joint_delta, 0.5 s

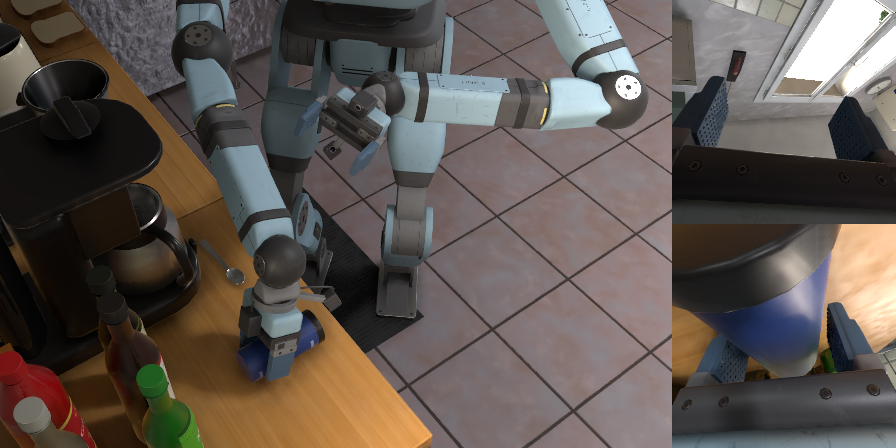R joints 74 -8 -93 25 -117 61 -91, 843 -23 29, 39 -11 -91, 69 70 21, 72. L joints 60 33 -80 116 -34 -60 106, 608 42 277, 92 -35 15, 38 88 -28, 94. Torso joints 404. Camera 1431 190 1055, -65 -11 -76, -17 99 0

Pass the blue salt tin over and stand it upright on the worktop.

R500500500499500500499473
